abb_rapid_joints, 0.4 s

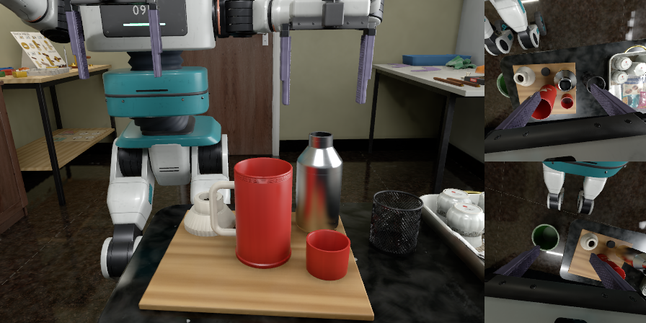R joints 112 15 -86 99 -68 96 -94, 372 -7 335, 0 0 -100, 0 100 0, 128. L joints 91 69 -74 104 95 -107 34, 423 373 284, 0 -1 -100, 3 100 -1, 128. Torso joints 219. Base. Camera 1090 196 391, -95 3 -32, 4 100 -2
T_ROB_R: MoveAbsJ [111.6,15.1,-86.2,99.2,-67.8,95.6,-94.1], vmax, fine, tool0;
T_ROB_R: g_MoveTo 128.0;
T_ROB_L: MoveAbsJ [91.5,69.0,-73.6,103.6,95.2,-107.0,33.6], vmax, fine, tool0;
T_ROB_L: g_MoveTo 128.0;
Set_torso [219.1];
Set_base [0.0,0.0,0.0];

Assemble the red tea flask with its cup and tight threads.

T_ROB_L: MoveAbsJ [87.9,70.0,-74.7,105.5,92.7,-103.2,55.0], vmax, fine, tool0;
T_ROB_L: g_MoveTo 92.3;
Set_base [-0.1,0.0,0.0];
